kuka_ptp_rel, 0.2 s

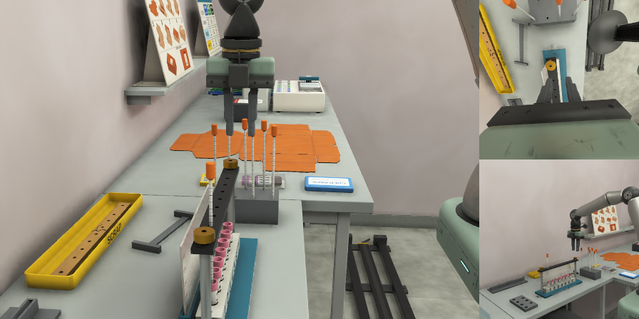R joints 5 18 16 97 -4 66 -78, 529 67 239, 0 1 -100, -100 0 0, 26. Torso joints 533. Camera 451 895 442, 9 -95 -30, -100 -9 0

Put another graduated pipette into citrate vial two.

PTP_REL {A1 3.98, A2 -0.97, A3 -1.47, A4 1.31, A5 0.37, A6 0.04, A7 -5.49}
